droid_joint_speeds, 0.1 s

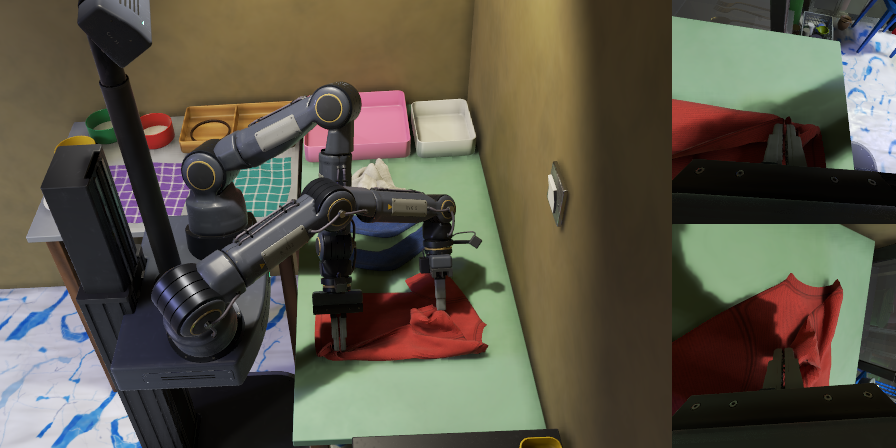R joints -37 94 -28 37 -20 83 38, 574 -8 30, 0 -62 -79, 1 -79 62, 2. L joints -14 64 8 118 -58 -16 -12, 337 -106 25, 0 -67 -74, -100 -3 3, 4. Torso joints 536. Base. Camera 391 -1149 1368, -3 73 -68, 100 -2 -6

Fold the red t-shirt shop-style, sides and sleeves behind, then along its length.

[0.01, -0.02, 0.00, 0.04, 0.00, -0.03, 0.00, 0.96, 0.00, 0.00, 0.00, 0.00, 0.00, 0.00, 0.00, 1.00, 0.000, 0.000, 0.000, 0.00]
